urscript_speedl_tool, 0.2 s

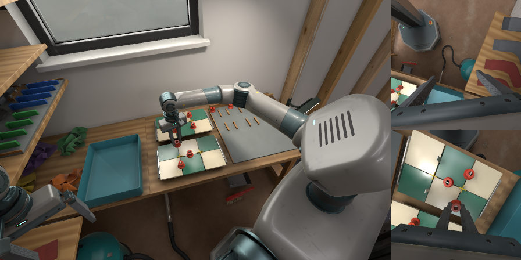R -143 710 631, 0 100 0, -88 0 -48, 26. L -372 502 137, 0 100 0, -76 0 -65, 128. Base. Camera 817, -4 70 71, 100 6 0

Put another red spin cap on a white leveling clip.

speedl(in_tool([0.001, 0.002, 0.064, 0.00, 0.00, 0.00]), a=5) # right
rq_move(255) # right
speedl(in_tool([0.000, 0.000, 0.000, 0.00, 0.00, 0.00]), a=5) # left
rq_move(0) # left
set_base([0.000, 0.000, 0.00])
